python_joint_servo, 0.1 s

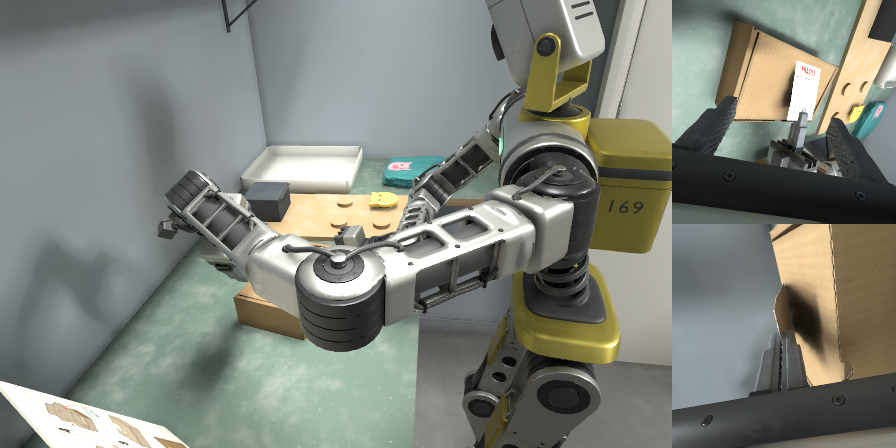R joints 43 8 -87 103 -33 -97 -4, 461 26 108, 97 -7 -24, -24 2 -97, 0. L joints 87 48 -83 80 117 -73 -146, 527 176 210, 5 -59 -81, 8 -81 59, 90. Torso joints 472. Base. Camera 142 763 643, 29 -82 -50, -95 -30 -6
right.servo_j([0.747, 0.148, -1.524, 1.799, -0.576, -1.687, -0.063])
right.gripper.move(0.000)
left.servo_j([1.518, 0.846, -1.444, 1.404, 2.035, -1.280, -2.552])
left.gripper.move(0.090)
torso.move(0.472)
base.move(0.000, 0.000, 0.000)

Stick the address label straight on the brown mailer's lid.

right.servo_j([0.723, 0.149, -1.542, 1.774, -0.600, -1.674, -0.035])
